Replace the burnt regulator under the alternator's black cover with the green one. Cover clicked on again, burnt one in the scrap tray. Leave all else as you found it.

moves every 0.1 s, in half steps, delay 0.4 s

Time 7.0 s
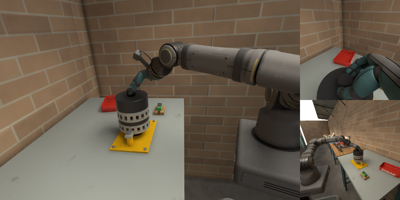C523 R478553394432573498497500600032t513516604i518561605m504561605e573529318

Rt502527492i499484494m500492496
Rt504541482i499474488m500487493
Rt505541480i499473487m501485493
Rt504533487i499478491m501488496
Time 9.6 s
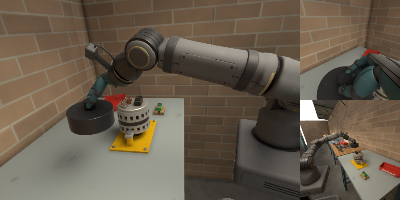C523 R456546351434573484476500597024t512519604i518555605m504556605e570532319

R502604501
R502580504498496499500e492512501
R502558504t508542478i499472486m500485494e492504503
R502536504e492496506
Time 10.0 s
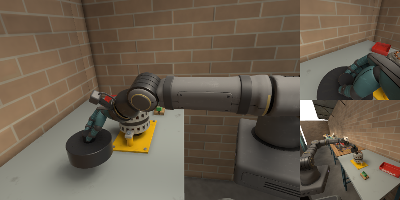C523 R453568346436573478467500594024t512519604i518555605m504556605e571534317

R502520501e497498503
hold
hold
R500500503
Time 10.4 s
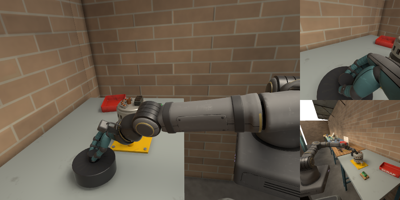C523 R453582346437574475464500593024t512519604i518555605m503556605e570537317

Rt504542478m501487495
Rt503534486i499478491m501490497
Rt501512497i500492498m500497499
R499498502t500499500i501500500m500501500
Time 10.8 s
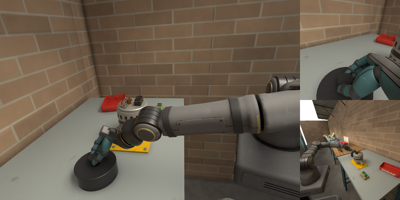C523 R454585346437574475463500593024t515519604i518555605m503555604e569537317

Ri501501500m500501500
R499494502t500499500i500502500m500502500
R500486503t500499500i500502500m500502500
R502474504t500496500i500506500m500506500
R505456507t500491499i500511500m500511500
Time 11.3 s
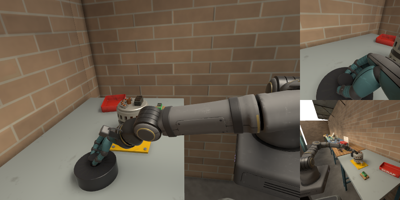C523 R454585346437574475464500593027t514516604i518557605m503556605e569537317

R509440511500502500500t499488500i500515500m501516501
R519422524500506500500t499486500i500517500m501518500
R531408540500514500500t499489500i500513500m501514500
R545400558500522500500
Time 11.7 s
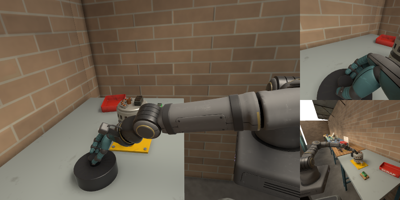C523 R454583347437574475464500593035t514514604i518561605m503561605e570536317

R556398573500530500500m500503500
R565402583500536500500
R571408592500540500500
R576426598501542498500
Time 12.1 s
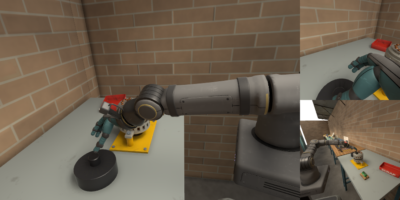C523 R457570350436574478467500594069t513499604i518580605m504580605e572531318

R581446605500544497500
R583468609500542497500
R584486608500538497500
R576498598501532498500
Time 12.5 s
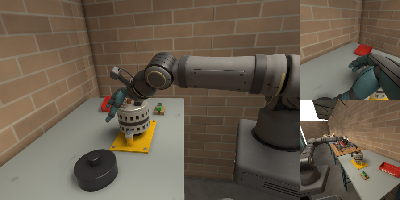C523 R467555364433574490486500599072t513497604i518581605m504582605e577528317

R565508586501526498500
R548516566500518500500
R533522547500512500500
R519518527
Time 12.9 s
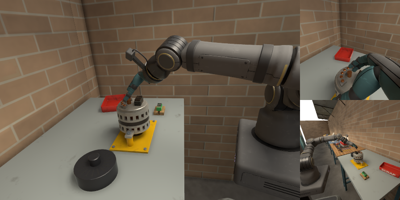C523 R480550380433574505507501600072t513497604i518581605m504582605e580528316

R508512512
hold
hold
hold
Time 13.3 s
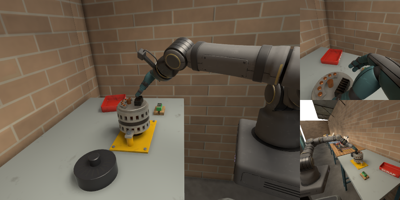C523 R488552391434574511517500598072t513497604i518581605m504582605e580528316

R493510505498500493500t500505500i500498500m500497500
R486520504498500485500t500507500i500495500m500495500
R481532507495500475500t500507500m500495500
R479536506495500472500t500507500i500496500m500495500
R485534505496500478500t500507500i500495500m500495500
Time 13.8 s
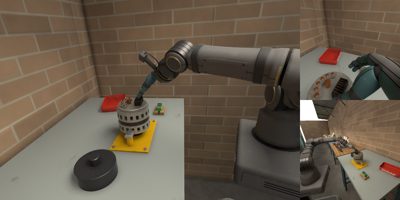C523 R488553392434574512518500598072t513497604i518581605m504582605e580528315

R489528504496500486500t500506500i500495500m500495500
R495518503498500493500t500505500i500495500m500495500
Rt500505500i500495500m500495500
R500502503i500495500m500495500
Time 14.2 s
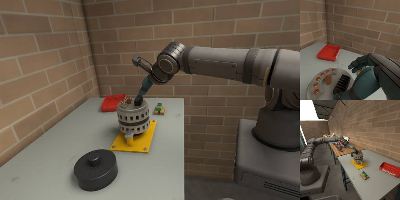C523 R486558392443581511518500598059t513505604i518576605m504576605e576528318

Rt500499500i500495500m500495500
Ri500495500m500495500
Ri500495500m500495500
Rt500501500i500499500m499500500
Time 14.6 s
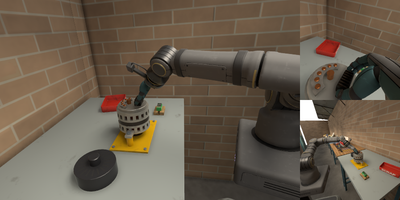C523 R485561392448585510518500598046t513511604i518570605m504570605e573528319

Rt501519497i499489498m500495498
Rt503536490i499478494m500489497
Rt504545481i499470489m501484495
Ri499470489
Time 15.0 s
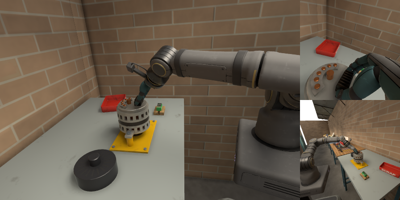C523 R485561392448585510518500598042t513510604i518565606m504565605e573528319

Rt505545480i500468488m500481494
R502494504
R503484503
R503474503
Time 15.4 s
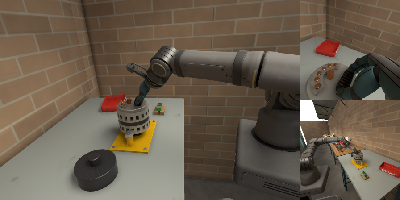C523 R485561392448585510518500598037t513514604i517564605m504565605e573528319

R503462503
R501448508
R497434519500500503500t507546478i505469489m503483494
R483448541499498502500
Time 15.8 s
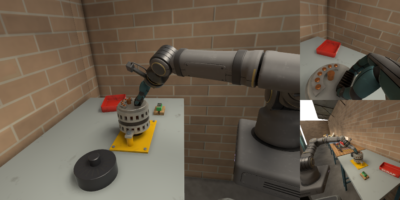C523 R484561392448585510518500598037t512514605i512563605m502564605e573528319

R464466569500496503500e455480543
R448486596500494506500
R440500615501492508500
R435514624501490511500
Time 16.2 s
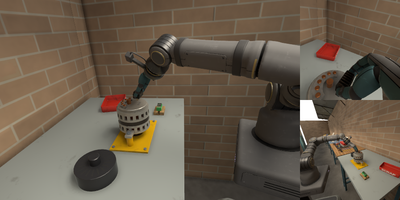C523 R484553393448585510518500598037t514514605i513563605m502563605e572525321

R435526626499488513500
R435538626501488514500
R437550623501488514500
R437558620501486514500
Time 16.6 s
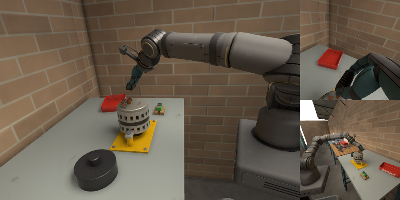C523 R476551408445583508515500599037t514514605i514563605m503563605e564522329

R437562620501486514500
R439562619500486516500t502546479m501484495
R439564619500488516500
R440566617501488514500
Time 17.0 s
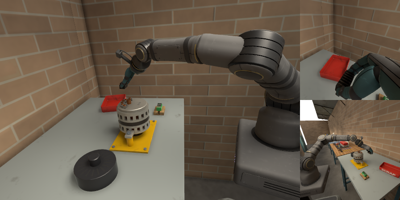C523 R466557427440580504508501600037t514514605i514563605m503563605e553520344

R440570617501488514500
R445578606501490511500
R456590587501492511500
R470594562501494508500
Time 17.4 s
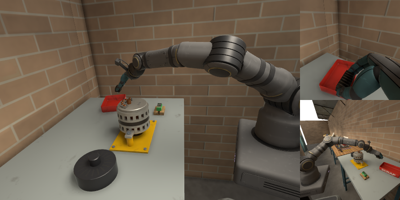C523 R455566445434575500501501600037t513514605i514563605m503563605e545523362

R484592537
R493578518
R498560506
R500540500
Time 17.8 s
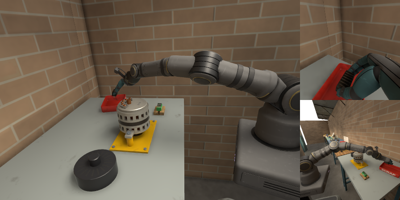C523 R447579461430571497495500600037t512514605i514563605m503564605e539534381

hold
hold
hold
hold
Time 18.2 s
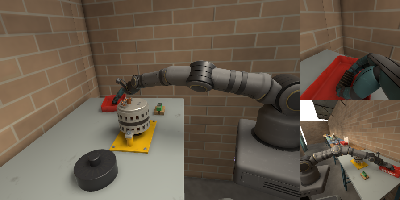C523 R445591464429570496494500600037t512514605i514563605m503564605e539543388

Rt502537487i502476493m501487496
R500500503t500513498i501492499m500495499
R500498503t500499500i499500500m500501500
R499496502t500499500i499501500m500501500
R500488500t500499500i499502500m500502500
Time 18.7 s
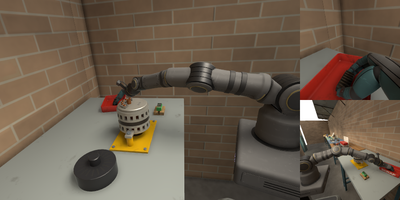C523 R445592464428570496494500600037t512514605i514563605m503564605e538544388

R500478500t500499500i500502500m500502500
R503460500t500496499i500506500m500505500
R506444500t501492499i501511500m500510500
R521430492t501489500i502515500m501514500
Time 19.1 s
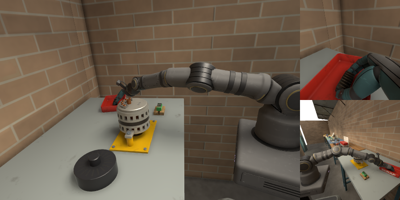C523 R445592464429570496494500600042t512510605i514565605m503565605e538544388

R543426484500502497500t500488500i503515500m501515500e511430451
R574442469498506496500t500492500i502509500m501509500e516414424
R602464459500510494500i501502500m500502500e523414403
R620484451499514492500i501497500
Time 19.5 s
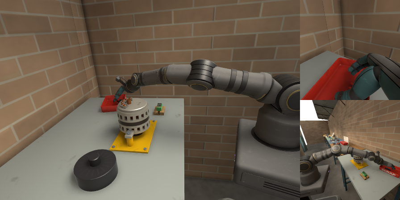C523 R445586464428570496494500600056t512505604i515574605m503573606e539541388

R630494449498516490500
R634500447499516489500t500501501
R634502447499516489500
R632504446499516489500t500501500
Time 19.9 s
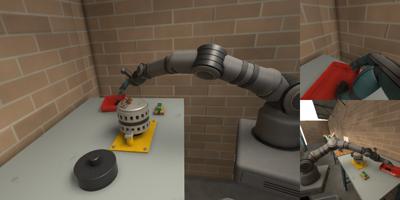C523 R456577460430571498497500600076t513495604i517585606m504583606e541529378

R631504447498518487500
R630506449498516487500
R623508453499514489500
R608514459499512492500
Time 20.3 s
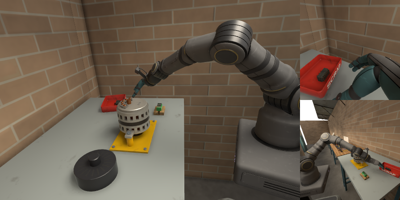C523 R477577451433574504506500600074t512496605i518583605m503583606e549515365

R591522465500510494500
R564530476500508494500
R542532486
R519526493
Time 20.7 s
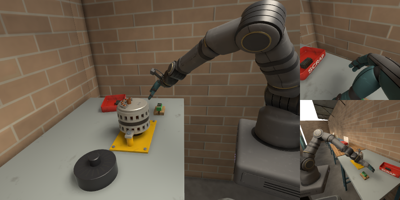C523 R497577443438578509514500599074t513496604i518583605m503583606e560507355

hold
hold
hold
hold
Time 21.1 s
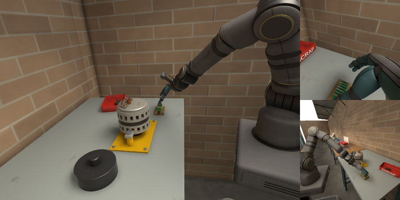C523 R507582439441580511518500598074t513496604i518583605m503583606e568501354

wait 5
R493512502498500490500t500505500i500495500m500496499e449556440
R485522502496500480500
R476532503494498471500t500505500i500495500m500496500
R477534502493500465500t500505500i500495500m500495500
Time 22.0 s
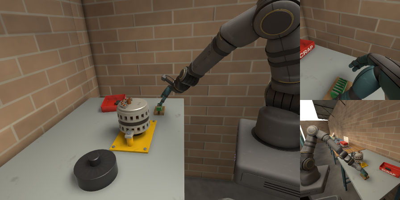C523 R508583439441580511518500598074t513496604i518583605m503583606e569500357

R486534504494500471500t500505500i500495500m500495500
R493530505497500479500t500505500i500495500m500495500
R497520503t500505500i500495500m500495500
R499510502500500494500t500505500i500495500m500495500
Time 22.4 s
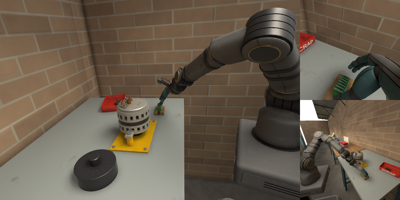C523 R506587439449586509518500598063t513502604i518577605m503578605e559511346

Rt500504500i500495500m500495500
Rt500504500i500495500m500495500
Rt500504500i500495500m500495500
R500500503t500504500i500495500m500495500
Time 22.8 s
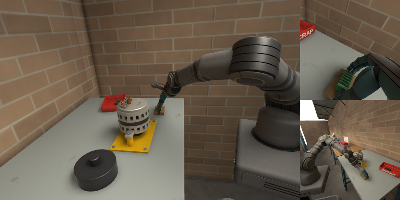C523 R505591439460591507518500598051t513507604i518571605m504572605e552523342

Rt500499500i500501500m500495500
Rt500504500i500497500m500499500
Rt501516498i500491498m500497499
Rt502527494i499484496m500494498
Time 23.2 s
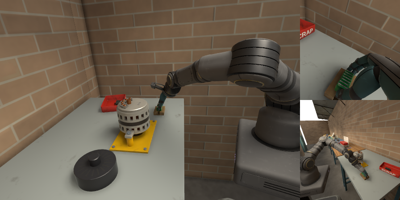C523 R505592439460592507518500598042t513511605i518565605m504566605e551524342

Rt502528493i499483496m500492498
Rt502528493i499481496m500490498
hold
hold
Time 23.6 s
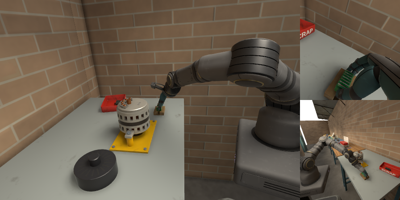C523 R505592439460592507518500598039t513512605i518564605m504565605e551524342

R500486500t502528492
R500468500
R497444495
R495426488
R485410466
R476400445
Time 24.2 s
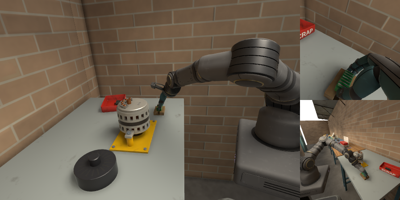C523 R505591439460592507518500598038t513513605i517564605m503564605e551524342

R468394427
R465392416e530522447
R461394410
R459398404
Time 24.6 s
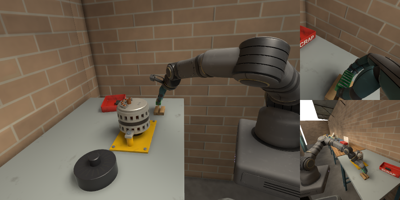C523 R504581437460591507518500598038t513513604i517564605m503564605e554523339

R455414394498500499500
R451432386
R450458384
R451482386e520512477
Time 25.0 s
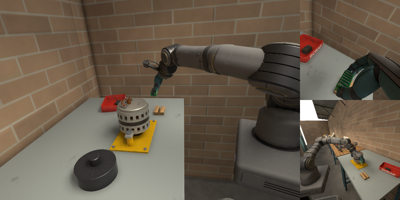C523 R499564425460591508518500598038t513513604i517564605m503564605e559526330

R459506404e517512480
R468524424e514512483
R480532453e509512487
R488532477500500500500e507504492
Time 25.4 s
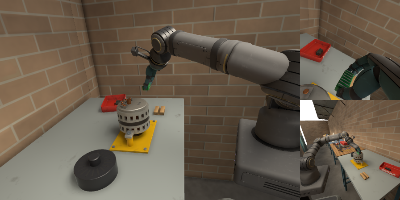C523 R491552407461592507518500598038t513513604i517564605m503564605e563528325

R497522492
hold
hold
R500500503
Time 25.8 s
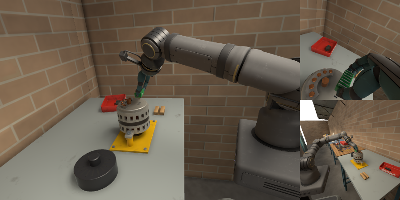C523 R485555393461592507518500598038t513513604i517564605m503564605e565531322

hold
hold
R499500504
R499502504
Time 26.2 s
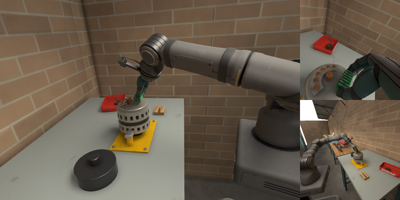C523 R485557392461592508518500598038t513513604i517564605m503564605e566531321

R499506504t501527493i500481495m501490497
R500508503
R500508503
R500508503
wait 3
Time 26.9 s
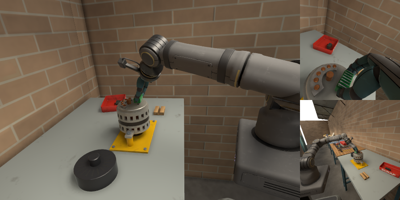C523 R485558392461592508518500598038t512513604i518563605m504564605e566531322

R500510503t503533490i499478494m500488496
R500518503t505544481i499471489m500484494e503496500
R500524503t505545479i499470488m500483494e504492501
R500530503t506547478i499468487m500481494e504492501
R500532503e503498500
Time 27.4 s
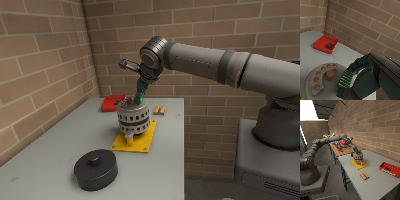C523 R485559392461592508518500598038t512513604i518563605m504564605e566531321

R499536502e501502498
R496532502e498506499
R496526502
R496516502
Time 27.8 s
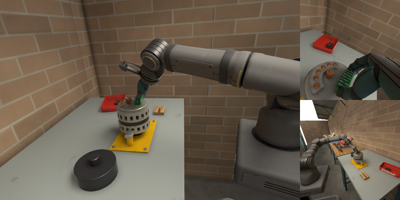C523 R485561392460591508518499598037t513513604i518563605m504563605e567530321

R496508502
R496500502
R496496502
R496496502
